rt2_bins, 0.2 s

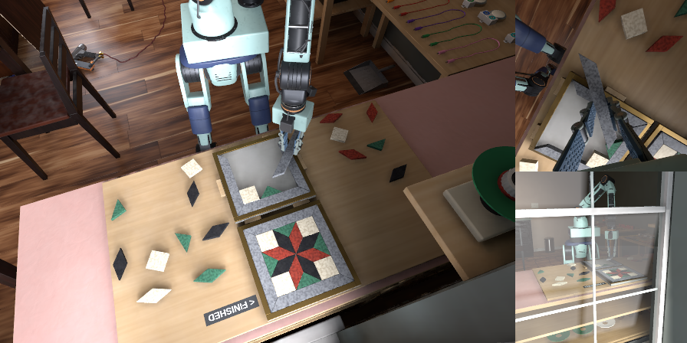R 422 172 83, 0 1 -100, 55 83 1, 26. Base. Camera 960 16 870, -51 5 -86, 16 99 -4

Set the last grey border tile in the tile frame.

0 120 112 128 127 128 101 223 128 128 128
